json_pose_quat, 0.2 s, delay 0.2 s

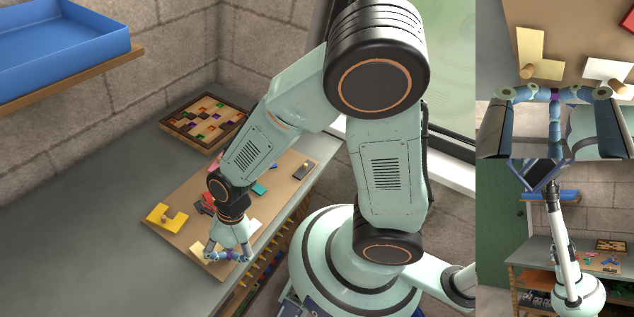R 69 -273 25, 4 6 -100, -82 57 0, 13, tips 0 -15 132, 12 8 133, -12 7 132. Base. Camera 430 -88 737, -64 -33 -69, -51 86 7
{"arm": {"position": [0.069, -0.273, 0.025], "rotation": [0.029, -0.466, 0.884, 0.017], "gripper": 0.013, "thumb": [0.000, -0.015, 0.132], "index": [0.012, 0.008, 0.133], "middle": [-0.012, 0.007, 0.132]}, "base": [0.000, 0.000, 0.000]}

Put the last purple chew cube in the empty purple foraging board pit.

{"arm": {"position": [0.021, -0.304, 0.045], "gripper": 0.000, "thumb": [0.000, -0.013, 0.131], "index": [0.010, 0.006, 0.131], "middle": [-0.011, 0.006, 0.131]}}
